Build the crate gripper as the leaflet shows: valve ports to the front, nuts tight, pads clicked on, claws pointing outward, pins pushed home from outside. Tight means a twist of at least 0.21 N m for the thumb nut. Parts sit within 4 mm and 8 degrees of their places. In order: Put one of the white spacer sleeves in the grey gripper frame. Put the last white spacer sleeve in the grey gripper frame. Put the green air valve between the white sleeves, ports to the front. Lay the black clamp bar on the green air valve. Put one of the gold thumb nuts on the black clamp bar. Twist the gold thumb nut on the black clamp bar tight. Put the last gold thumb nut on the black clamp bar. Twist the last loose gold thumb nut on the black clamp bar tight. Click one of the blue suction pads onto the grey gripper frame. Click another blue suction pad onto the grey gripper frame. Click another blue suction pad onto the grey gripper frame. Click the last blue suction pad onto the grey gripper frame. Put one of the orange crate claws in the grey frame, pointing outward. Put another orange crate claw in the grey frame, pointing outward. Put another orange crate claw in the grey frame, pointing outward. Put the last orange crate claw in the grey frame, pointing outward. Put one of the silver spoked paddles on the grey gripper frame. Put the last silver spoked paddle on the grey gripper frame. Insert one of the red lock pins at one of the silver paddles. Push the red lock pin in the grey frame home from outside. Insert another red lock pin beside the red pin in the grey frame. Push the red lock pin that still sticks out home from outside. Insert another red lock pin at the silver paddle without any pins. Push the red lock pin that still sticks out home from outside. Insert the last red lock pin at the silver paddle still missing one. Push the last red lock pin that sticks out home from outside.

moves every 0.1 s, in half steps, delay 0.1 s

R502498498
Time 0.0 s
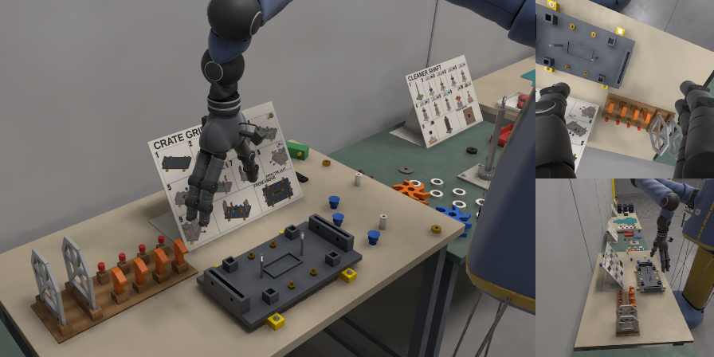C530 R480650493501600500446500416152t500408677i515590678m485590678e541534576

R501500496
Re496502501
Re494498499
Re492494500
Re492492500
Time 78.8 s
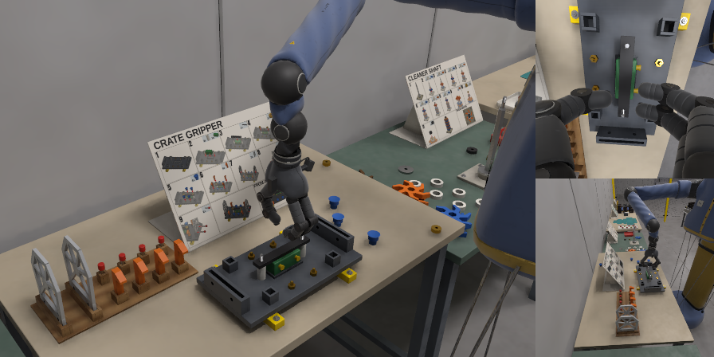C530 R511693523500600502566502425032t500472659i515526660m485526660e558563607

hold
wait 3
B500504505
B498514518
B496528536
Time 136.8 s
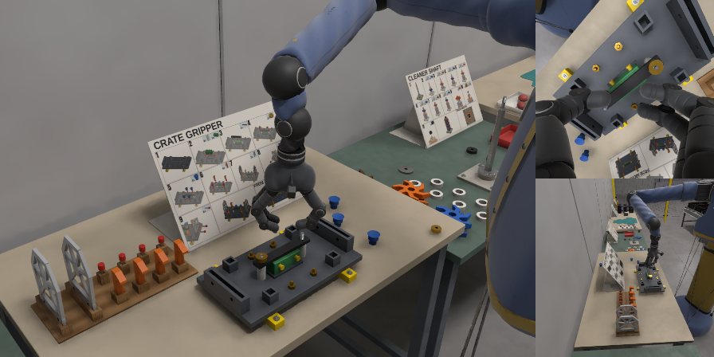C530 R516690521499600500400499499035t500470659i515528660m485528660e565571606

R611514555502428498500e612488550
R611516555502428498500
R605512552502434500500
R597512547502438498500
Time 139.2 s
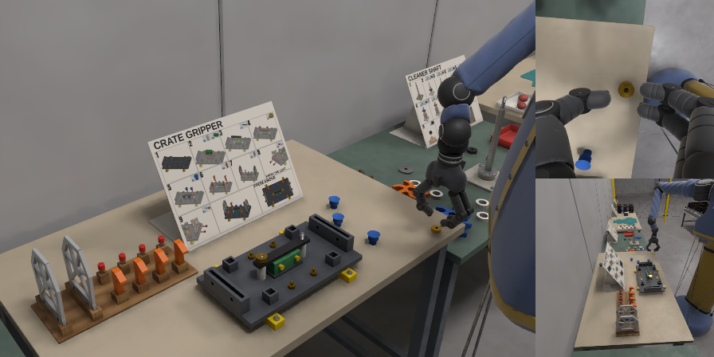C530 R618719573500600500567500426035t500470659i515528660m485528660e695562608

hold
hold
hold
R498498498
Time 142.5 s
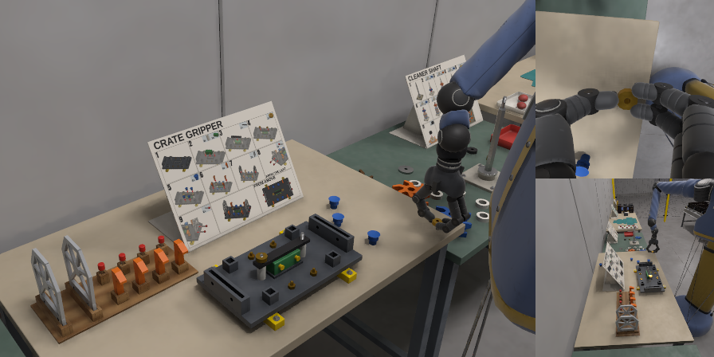C530 R617721573500600500567500426015t500481657i515518659m485519659e689561611

hold
hold
hold
hold
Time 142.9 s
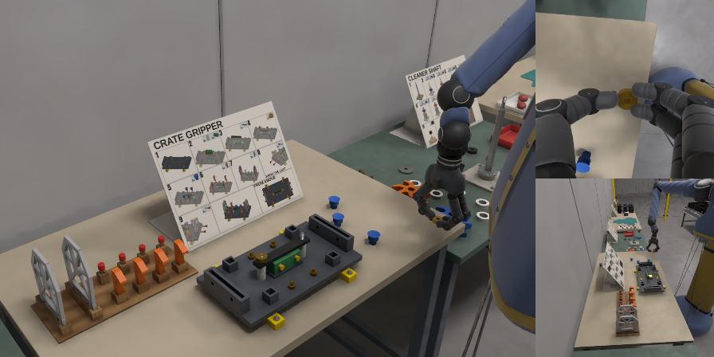C530 R617720573500600500567500426015t500481658i515518659m485519660e689560611

hold
R503496495
hold
hold
hold
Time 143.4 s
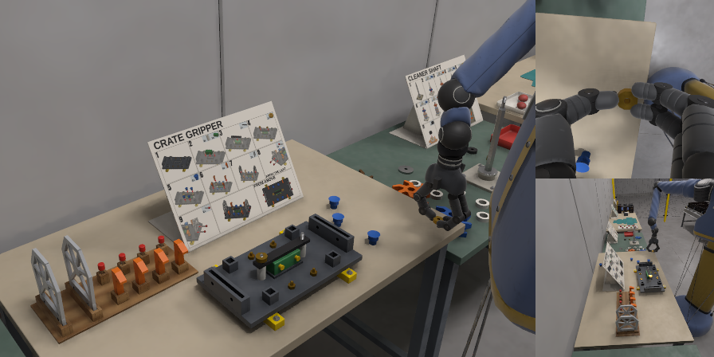C530 R618720573500600500567500426015t500481658i515518659m485519660e690560611

R497468496500498500500
R489438494500492500500
R466418483500474500500e520492490
R439418470500456498500e484512509
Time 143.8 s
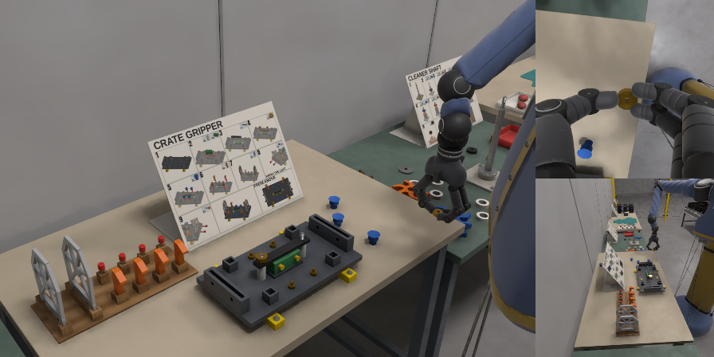C530 R616712572500600500570500429015t500481658i515518659m485519660e693558609

R414438460502440498500
R399460455502430498500
R392474453502426498500
R392476453500426498500
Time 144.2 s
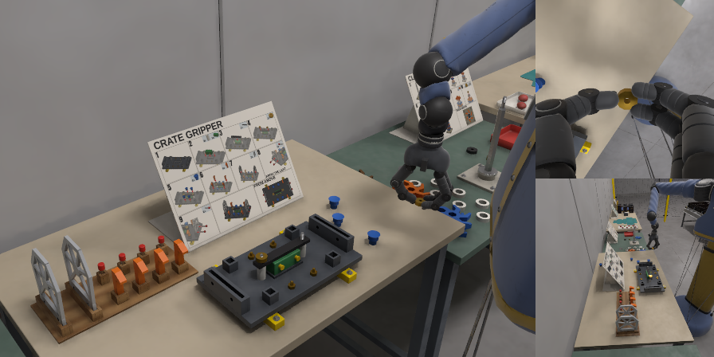C530 R598701564500600500594500467015t500481658i515518659m485519660e681562614

R396476452500426498500
R400474451502426500500
R400472451502428500500e367516517
R399474453502428500500
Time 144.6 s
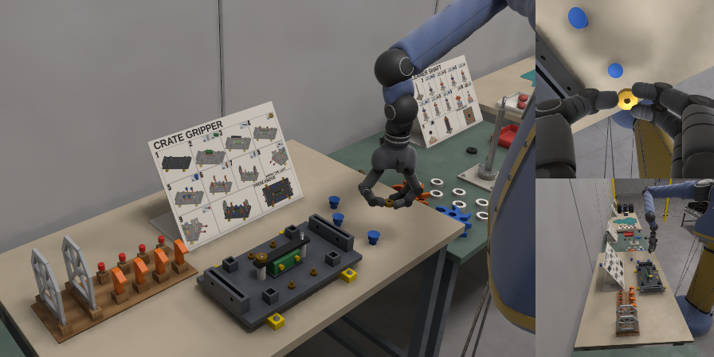C530 R576696555500600500598500521015t500481658i515518659m485519660e652570621

R397474454502428500500
R400476451500428500500
R400474451500428500500
R401474453502428500500e381496486
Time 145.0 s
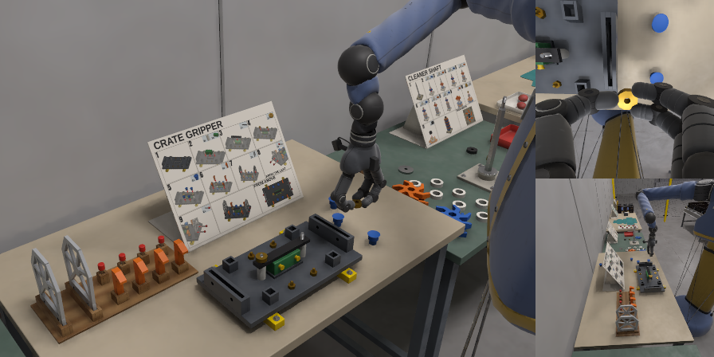C530 R553692546501600500573499569015t500481658i515518659m485519660e622572622

R401474453502428500500e386492482
R401480453502428502500e388490474
R411508455500436502500e398484472
R425536462500446500500e413494473
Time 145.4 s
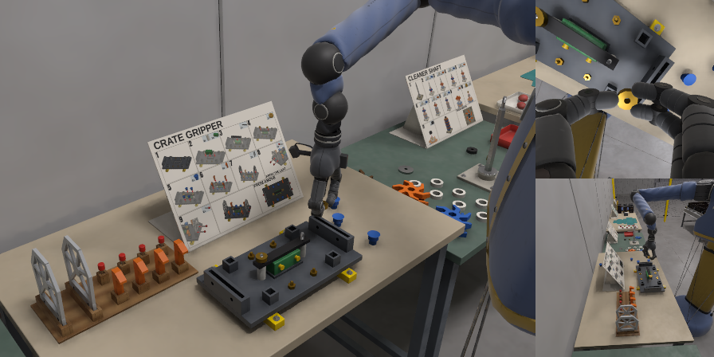C530 R532688537500600501528499596015t500481658i515518659m485519660e595571618

R455554479500466500500e449518480
R482556489500484502500
R499536496
hold
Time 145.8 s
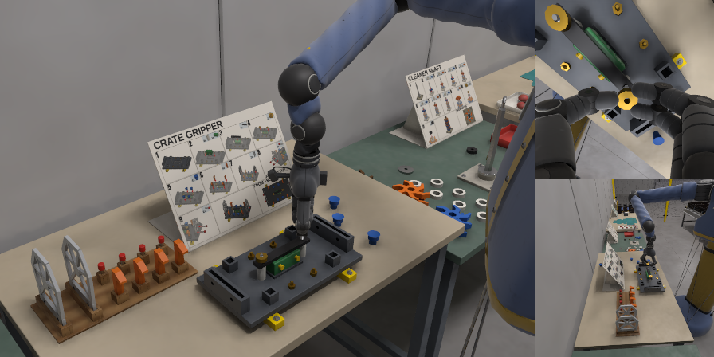C530 R523699533500600502506498600015t500481658i515518659m485519660e580573613

hold
hold
R502508498502500500500
R502516498504500499500
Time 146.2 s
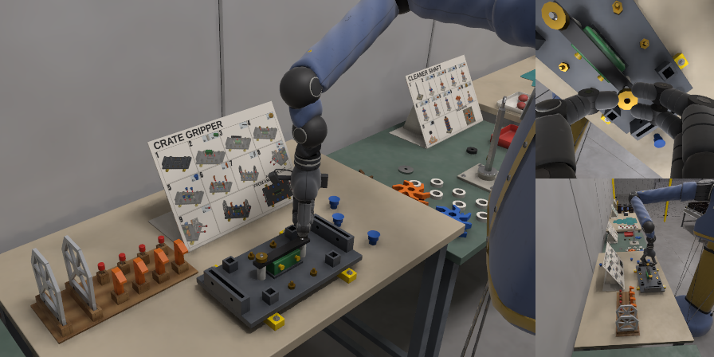C530 R523700533499600501506499600015t500481658i515518659m485519660e580574613

R504518497
R504514497
R502516498
R502516498
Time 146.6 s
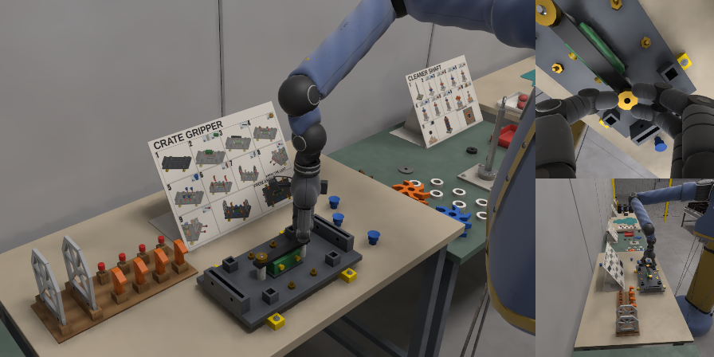C530 R523704533500600503506497600015t500481658i515518659m485519660e579576612

hold
hold
hold
R502500498500514500500
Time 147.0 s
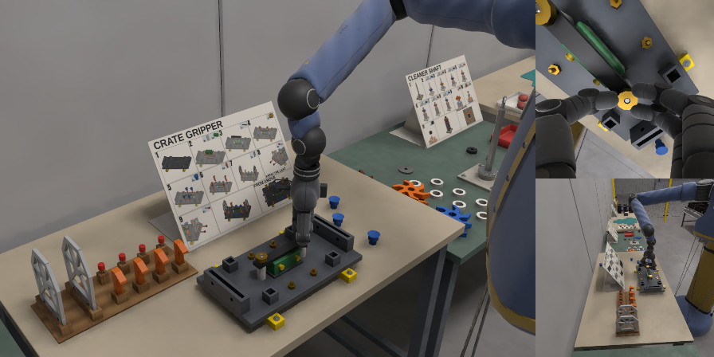C530 R523706533500600503506497600015t500481658i515518659m485519659e579578612

R502500498500532500500
R500498498500558500500e502502502
R500498498500582500500
R500500498498596500500
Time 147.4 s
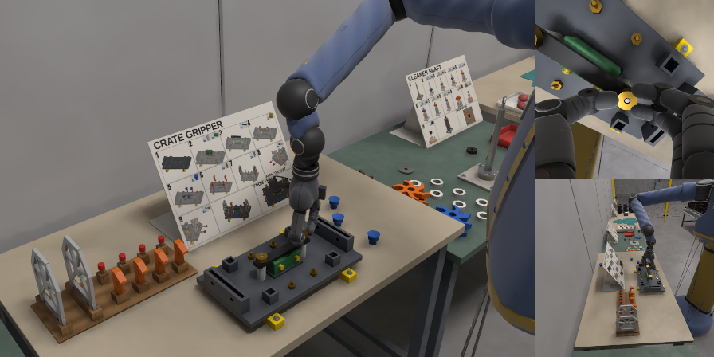C530 R523706533501600503536497593015t500481658i515518659m485519659e578578612

R500500498498600500500
R500498500500602500500e511508504
R500498500500602500500
R502500500500602500500
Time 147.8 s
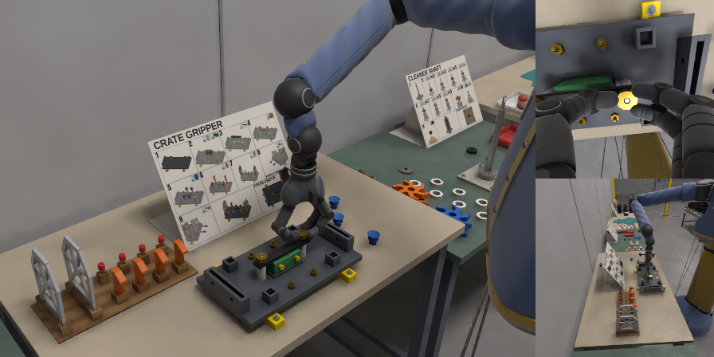C530 R522706534503600501590497544015t500481658i515518659m485519659e580580612

R502500500500602500500e518510507
R502498500500600500500
R502498500500600500500
R504500499498602502500e524508505
